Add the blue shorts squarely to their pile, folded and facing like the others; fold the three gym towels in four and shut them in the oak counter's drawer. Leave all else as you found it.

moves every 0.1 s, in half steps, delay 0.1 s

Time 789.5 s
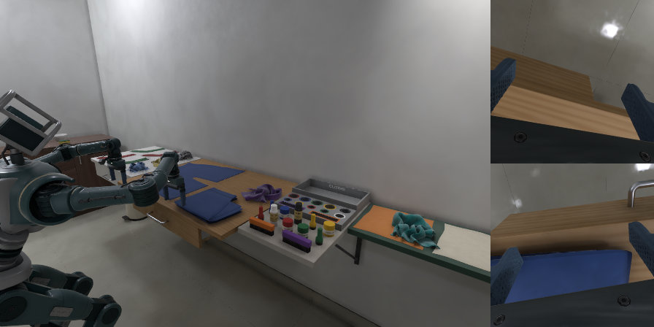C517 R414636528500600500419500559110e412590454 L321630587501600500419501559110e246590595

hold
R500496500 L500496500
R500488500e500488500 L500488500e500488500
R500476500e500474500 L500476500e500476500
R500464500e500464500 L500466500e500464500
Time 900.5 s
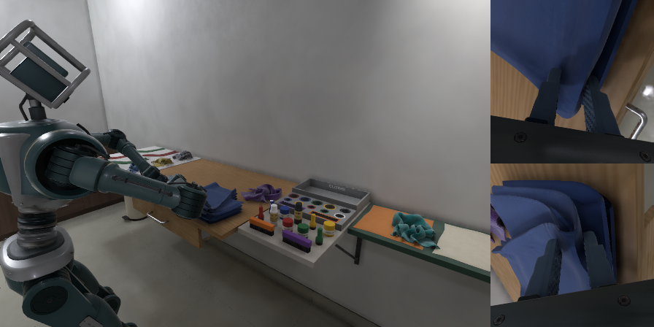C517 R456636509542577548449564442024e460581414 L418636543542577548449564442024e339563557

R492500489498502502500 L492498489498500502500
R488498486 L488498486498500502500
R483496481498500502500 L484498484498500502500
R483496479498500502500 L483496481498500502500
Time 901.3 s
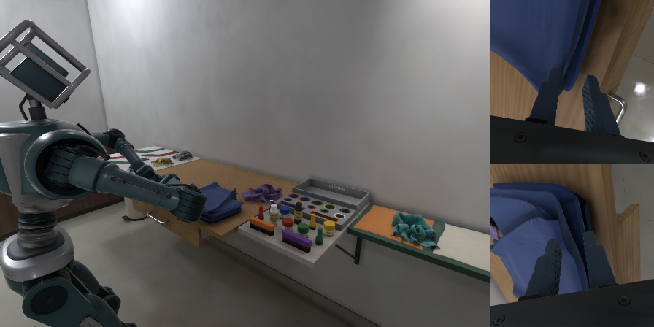C517 R450634502541579546448561441024e460581410 L413635537540579546447561441024e338563558

R490492488495500503500 L490490486497500504500
R491486491493500505500e506484501 L492486487495500505500e503484505
R493482491493500505500e508480503 L491482491493500505500
R495478491495500505500 L491478491493500505500
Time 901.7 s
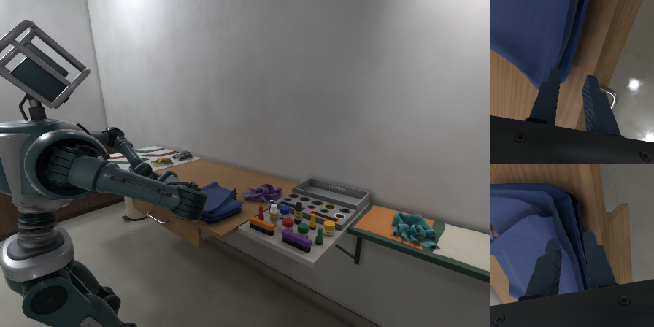C517 R447632499539581543446558439024e460579410 L410633534538582544446558439024e338561558

R493474493495500505500 L491474491493500505500
R495470495493500505500 L493470491493500505500
R495468495493500505500 L495468493493500505500
R496468497493500505500 L495468495495500505500
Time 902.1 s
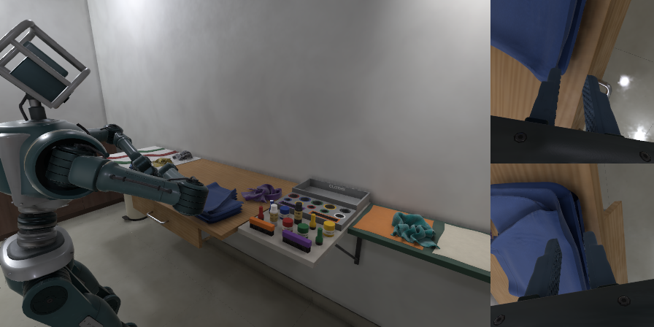C517 R446627498536585539444553437024e462576410 L408627532535585539443552436024e336557559

R498478498 L497480495497500504500
hold
L500500500
hold
R502498500500498500504 L500498500500500502504
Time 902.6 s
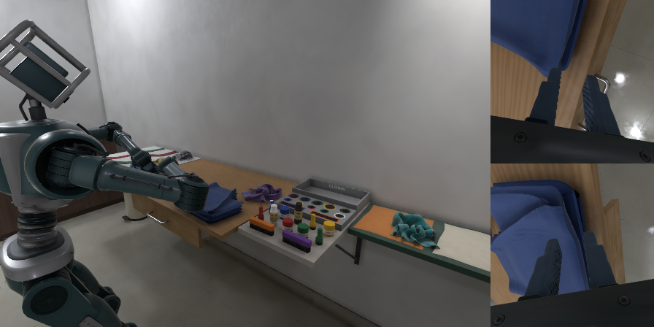C517 R446622497534587537443550435024e462574411 L408623531533587537442549435024e336555560

R502488498496488499500 L502490498497506504500
R505474495492476497506 L507482497497512504507
R507466493490468497500 L508478497497514504500
R509466493488468496504 L509478495497516506504
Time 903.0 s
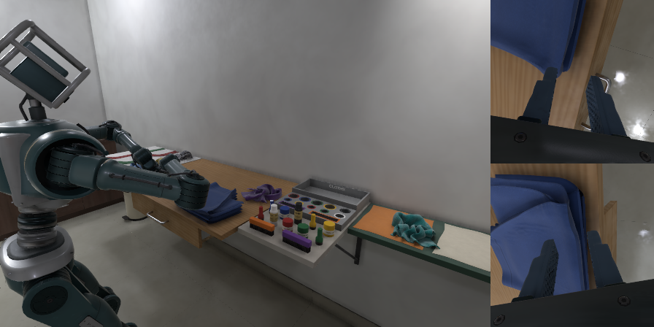C517 R446618497530588537452548427032e463571410 L408620531533588534437547438031e335553560

R507468493488468496500 L507478495497516508500
R507468493488468496503e508466487 L507478497497516506504
R507468493490468497500 L508478497497516506500
R507468493490468497504 L507480497497516506503
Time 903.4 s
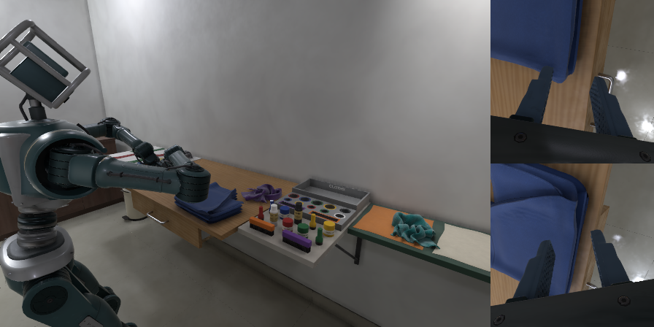C517 R448611495524590537473542414039e465565407 L410615530533590528428543446039e335549560

R509470493488468496500 L507480497497516506500
R507470493488468496504 L507478497497516506504
R507470493488468496500 L507480495497516506500
R507470491488468496504 L507480495497516506504
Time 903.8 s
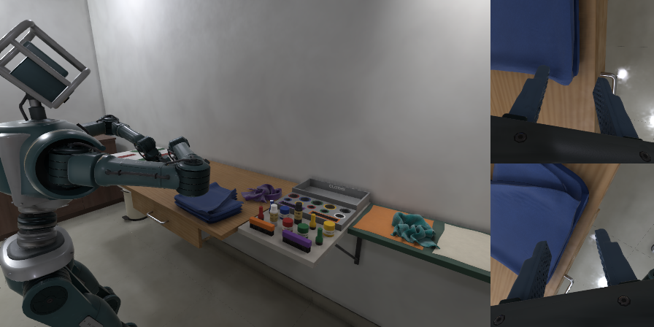C517 R449605494518592535492536407047e465560405 L411612529532592523421539453046e334546560

R507470491488468496500 L507480497497514508500
R507470493490468497504 L507482497497514508504
R509472493490468497500 L507482495497516506500e505484497
R509474491488468496503 L507482495497516506504
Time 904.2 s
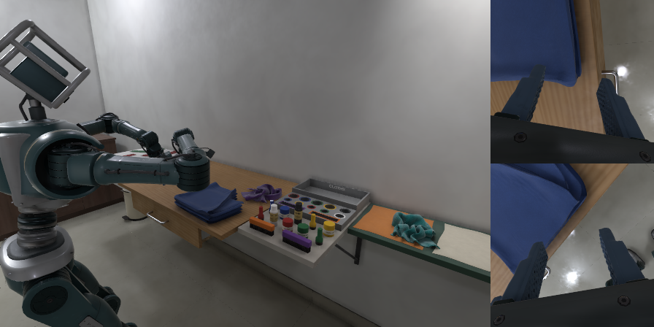C517 R451598492512595530519528406055e466556404 L413607528529594517413533463054e335544560

R507474491488468496500 L507482497497516506500
R507474491488468496504 L507482497497516506503
R507474491488468496500 L505482497497516506500
R507474491488468496504 L507484497497516506504
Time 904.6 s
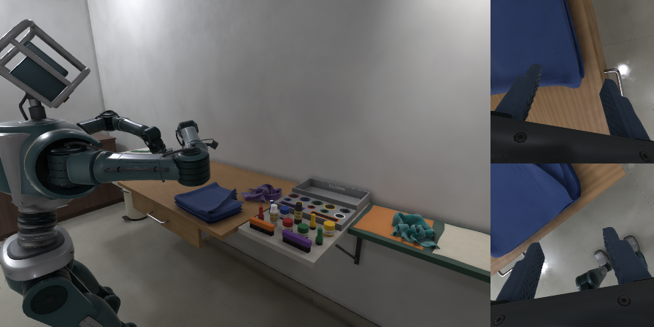C517 R453592490508597524542519411062e466552405 L414603527527596512408529473061e335541559

R509474491490468497500 L507484495497516506500
R509476491490468497504 L507484495497516506504
R509478491488468496500 L507486497497516508500
R507478491488468496504 L505486497497514508504
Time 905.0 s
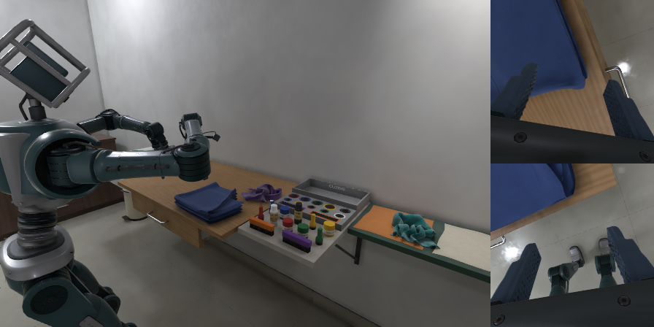C517 R455587488505598518563511423070e466549406 L415599526523597507404524484069e336540559

R509478493488468496500 L505486497497514506500
R509478491488470496503 L507486497497516506504
R509480491488468496500 L507488497497516506500
R509480491490470497500 L505488497497514506500
